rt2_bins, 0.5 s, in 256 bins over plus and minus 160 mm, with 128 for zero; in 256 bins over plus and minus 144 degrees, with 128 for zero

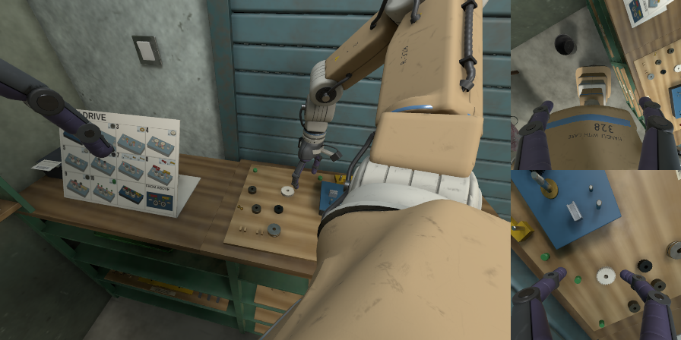R 227 -568 89, 0 0 -100, 17 99 0, 82, tips 0 -53 146, 0 45 147. L 281 -46 437, 0 0 -100, 0 -100 0, 126, tips 0 75 146, 0 -74 147. Base. Head -54 40. Camera 68 -73 543, 44 -62 -65, -81 -58 0

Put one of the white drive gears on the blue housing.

0 156 139 111 128 128 128 142 128 138 128 128 123 128 128 128 128 128 128 128 0 128 128 128 128 128 128 128 128 128 128 128
